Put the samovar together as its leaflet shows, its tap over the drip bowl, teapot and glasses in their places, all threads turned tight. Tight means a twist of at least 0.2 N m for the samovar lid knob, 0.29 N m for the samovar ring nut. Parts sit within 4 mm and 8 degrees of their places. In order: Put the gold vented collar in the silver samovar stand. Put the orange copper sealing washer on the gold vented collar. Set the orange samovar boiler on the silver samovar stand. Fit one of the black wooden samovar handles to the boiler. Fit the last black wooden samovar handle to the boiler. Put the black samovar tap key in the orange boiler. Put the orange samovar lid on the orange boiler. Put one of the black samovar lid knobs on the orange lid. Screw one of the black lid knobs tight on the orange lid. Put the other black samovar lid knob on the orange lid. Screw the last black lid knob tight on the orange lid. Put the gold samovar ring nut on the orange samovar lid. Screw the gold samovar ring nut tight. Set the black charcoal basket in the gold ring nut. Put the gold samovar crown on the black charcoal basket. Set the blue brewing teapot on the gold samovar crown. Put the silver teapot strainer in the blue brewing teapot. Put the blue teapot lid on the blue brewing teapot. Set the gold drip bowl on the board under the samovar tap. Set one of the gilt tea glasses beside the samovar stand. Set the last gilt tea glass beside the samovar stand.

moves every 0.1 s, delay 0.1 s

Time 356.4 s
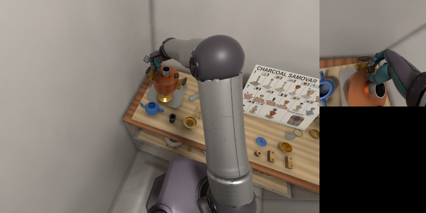C559 R499650403500600501450500587028t515525624i524568625m506569625r490540563l479539558e534551308

Rr500500502
Rt500505500i500496500m500495500r500500502
R501499499500501500500
Rt500505500i500496500m500495500
Rt500500499i500495500
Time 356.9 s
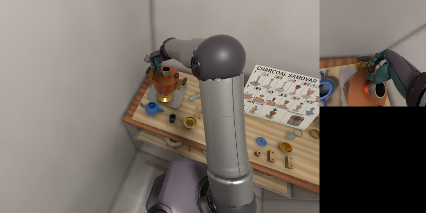C559 R500650403500600500450500587023t515527625i524566625m506565625r490540565l479539559e535551308

R501500499500501500500i500498500m500500499
Rt500509498i499498499m500496498
R501500498500507500500t501518496i499495498m500493497r500500497l500501498
R501500497500522500500i499494498l501500497
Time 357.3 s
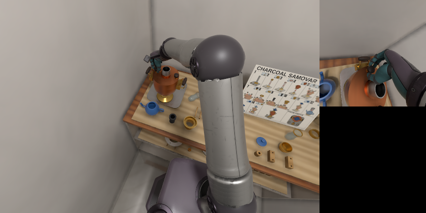C559 R500650404500600500451500587022t515527624i524564625m506564625r490540566l479539559e534552308

R501500498500538500500m500493498
R500500498500549499500i499493498m500492497r500500497l501501498
R501500498500554499500t502516495i498491498m500491497l500500498
R501499498501557499500t502519494i498490497m500489496r500500497l500500498
